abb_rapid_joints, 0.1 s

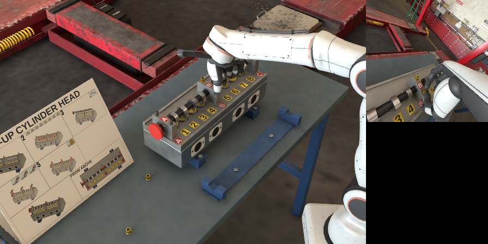R joints 35 6 104 -58 67 61, 453 -414 189, -1 -1 -100, -12 -99 1, 0, tips 20 49 155, 30 79 157, 9 63 98, -14 59 87, -31 57 79. Torso joints 416. Base. Camera 478 805 1178, 5 -73 -68, -100 -7 0
MoveAbsJ [35.5,6.4,103.7,-57.9,67.0,61.1], vmax, fine, tool0;
g_MoveTo 0.1;
Set_thumb [20.1,49.2,155.3];
Set_index [30.0,78.6,157.0];
Set_middle [9.4,62.8,98.5];
Set_ring [-13.7,59.3,87.5];
Set_little [-30.7,57.0,78.9];
Set_torso [415.9];
Set_base [0.0,0.0,0.0];

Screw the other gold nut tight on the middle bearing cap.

MoveAbsJ [35.4,6.5,103.6,-57.9,67.1,61.0], vmax, fine, tool0;
g_MoveTo 0.4;
Set_thumb [26.2,56.5,151.6];
Set_index [26.9,71.9,153.0];
Set_middle [9.4,62.7,97.9];
Set_ring [-13.8,59.3,87.7];
Set_little [-29.8,57.1,78.1];
Set_base [0.2,-0.1,0.0];
